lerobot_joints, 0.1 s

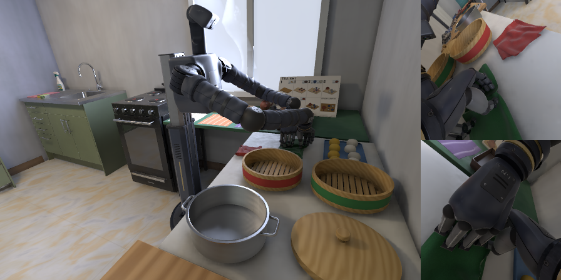R joints 64 11 -84 68 86 -48 -34, 546 82 14, 1 0 -100, 13 99 0, 25, tips 16 30 122, 21 68 124, 4 71 124, -13 69 122, -28 71 109. L joints 48 37 -66 94 87 -64 -55, 461 82 14, 0 0 -100, 13 99 0, 24, tips 16 -31 123, 21 -68 124, 4 -71 124, -13 -70 122, -27 -71 109. Torso joints 687. Base. Camera 528 -1026 521, -38 84 -39, 92 38 -8
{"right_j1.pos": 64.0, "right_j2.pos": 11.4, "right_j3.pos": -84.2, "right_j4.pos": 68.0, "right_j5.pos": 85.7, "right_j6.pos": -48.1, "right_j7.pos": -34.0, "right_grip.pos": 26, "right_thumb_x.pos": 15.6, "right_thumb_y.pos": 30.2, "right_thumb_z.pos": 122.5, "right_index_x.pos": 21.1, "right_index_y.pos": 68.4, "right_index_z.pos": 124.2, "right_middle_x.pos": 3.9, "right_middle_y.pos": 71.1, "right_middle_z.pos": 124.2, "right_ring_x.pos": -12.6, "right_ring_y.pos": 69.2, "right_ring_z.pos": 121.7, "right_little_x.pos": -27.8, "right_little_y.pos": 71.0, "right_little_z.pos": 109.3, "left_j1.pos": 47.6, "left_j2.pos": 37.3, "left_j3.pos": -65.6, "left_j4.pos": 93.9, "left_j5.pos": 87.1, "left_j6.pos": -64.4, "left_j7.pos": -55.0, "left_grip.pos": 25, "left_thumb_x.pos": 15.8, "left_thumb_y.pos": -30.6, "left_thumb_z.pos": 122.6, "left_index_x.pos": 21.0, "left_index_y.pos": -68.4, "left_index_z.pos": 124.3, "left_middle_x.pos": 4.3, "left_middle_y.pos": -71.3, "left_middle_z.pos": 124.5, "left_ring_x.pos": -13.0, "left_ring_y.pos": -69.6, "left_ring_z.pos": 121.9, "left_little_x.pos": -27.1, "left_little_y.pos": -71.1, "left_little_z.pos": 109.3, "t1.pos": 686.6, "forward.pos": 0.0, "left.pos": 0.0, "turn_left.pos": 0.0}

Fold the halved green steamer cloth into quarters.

{"right_j1.pos": 63.7, "right_j2.pos": 11.4, "right_j3.pos": -84.2, "right_j4.pos": 67.9, "right_j5.pos": 85.8, "right_j6.pos": -48.0, "right_j7.pos": -34.3, "right_grip.pos": 1, "right_thumb_x.pos": 17.6, "right_thumb_y.pos": 48.2, "right_thumb_z.pos": 116.5, "right_index_x.pos": 20.1, "right_index_y.pos": 58.4, "right_index_z.pos": 122.2, "right_middle_x.pos": 3.9, "right_middle_y.pos": 64.1, "right_middle_z.pos": 123.2, "right_ring_x.pos": -12.6, "right_ring_y.pos": 66.2, "right_ring_z.pos": 121.7, "right_little_x.pos": -27.8, "right_little_y.pos": 68.0, "right_little_z.pos": 109.3, "left_j1.pos": 47.5, "left_j2.pos": 37.3, "left_j3.pos": -65.7, "left_j4.pos": 93.7, "left_j5.pos": 87.0, "left_j6.pos": -64.4, "left_j7.pos": -55.2, "left_grip.pos": 0, "left_thumb_x.pos": 17.8, "left_thumb_y.pos": -48.6, "left_thumb_z.pos": 116.6, "left_index_x.pos": 21.0, "left_index_y.pos": -57.4, "left_index_z.pos": 122.3, "left_middle_x.pos": 4.3, "left_middle_y.pos": -64.3, "left_middle_z.pos": 123.5, "left_ring_x.pos": -13.0, "left_ring_y.pos": -65.7, "left_ring_z.pos": 121.9, "left_little_x.pos": -27.1, "left_little_y.pos": -68.1, "left_little_z.pos": 109.3, "t1.pos": 686.3, "forward.pos": 0.0, "left.pos": 0.0, "turn_left.pos": 0.0}
